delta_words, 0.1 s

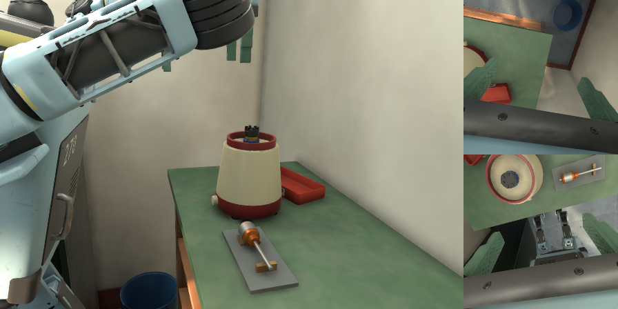R 13 10 725, 0 100 0, 23 0 -97, 110. L -197 51 1029, 0 100 0, -23 0 97, 110. Base. Camera 399, 1 30 95, 100 -3 0

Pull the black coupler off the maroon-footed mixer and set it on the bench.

R right 1 L right 1 B503507504
